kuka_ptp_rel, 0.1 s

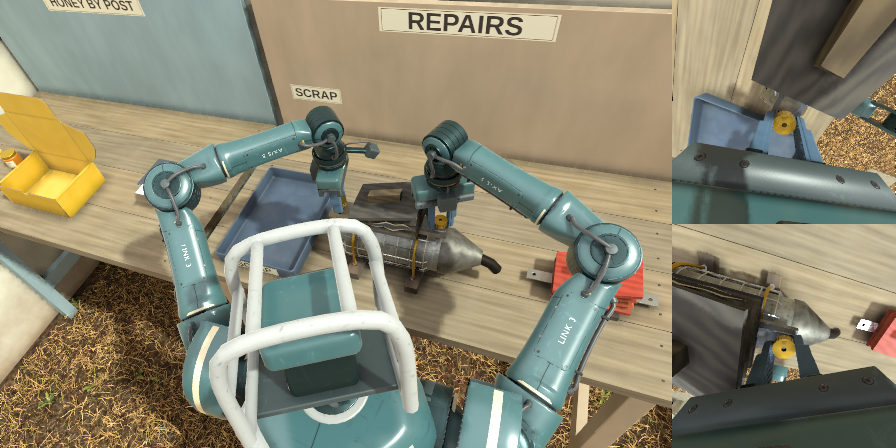R joints 116 22 -91 86 -67 100 40, 453 -68 172, 0 0 -100, 44 -90 0, 28. L joints 132 32 -115 91 -56 90 -29, 461 158 171, 0 -1 -100, -98 -17 0, 28. Torso joints 267. Base. Camera -171 -165 921, 57 31 -76, 33 -93 -13

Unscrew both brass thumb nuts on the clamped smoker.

R: PTP_REL {A1 -0.55, A2 0.02, A3 0.71, A4 0.07, A5 -0.53, A6 0.43, A7 -12.62}
R: GRIP(18.8)
L: PTP_REL {A1 1.32, A2 -0.79, A3 -2.13, A4 -0.10, A5 1.43, A6 -0.90, A7 12.42}
L: GRIP(19.3)
